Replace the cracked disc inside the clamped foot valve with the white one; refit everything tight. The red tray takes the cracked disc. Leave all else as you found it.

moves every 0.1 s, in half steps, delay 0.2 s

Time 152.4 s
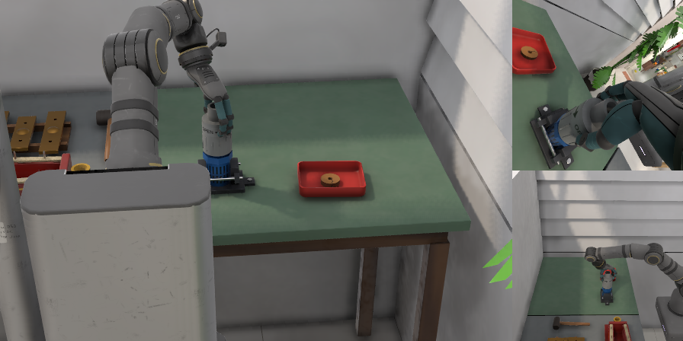C532 R480699608500600500549500413052t513507605i521572605m505573605e453640553

R502500499500430500500t499493499i500505500m500505500
R502498499500394500500i499503500m500503500
R502498499500368500500t500496500i499501500m501500500
R500498500499354498500t500500501
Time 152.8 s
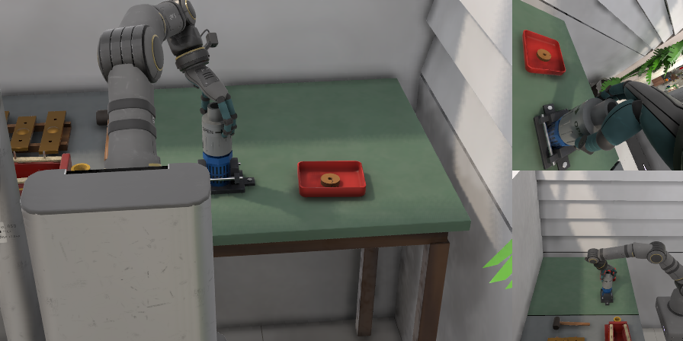C532 R480699608500600500572500431062t512503604i521576605m505577605e451635548

R500498500499348498500t500501500i500499500
R498498501500346500500t500502500
R498500501500346500500
R497500500500346500500
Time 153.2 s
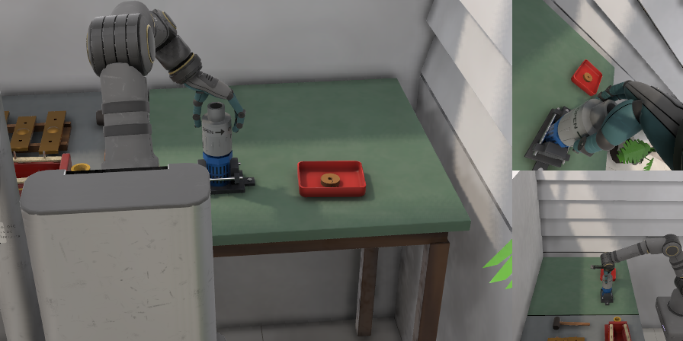C532 R481699608500600500599500515060t512503604i520576605m506576605e452624531

R497500500500352500500
R499500498503370500500
R501498502503392500500
R503498503503408500500
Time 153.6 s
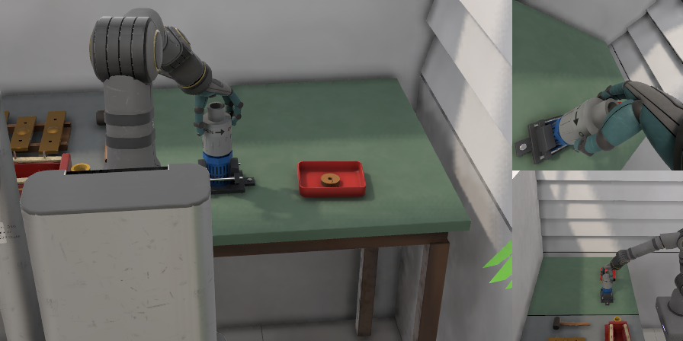C532 R480699608499600499559502581060t513503604i520576605m506576605e457620516

R505498503502416499500
R504498502502418499500
R503498503502418499500
R500496503503416500500
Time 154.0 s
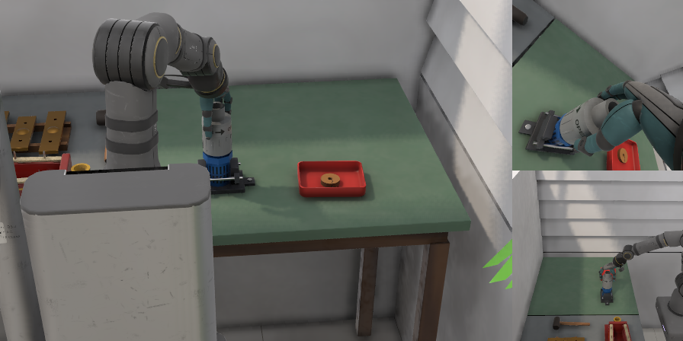C532 R480699608500600499522501598060t513503604i520576605m506576605e458620514

R499496506503402500500
R498498504501380502500
R499498506503362500500
R500498503503350503500
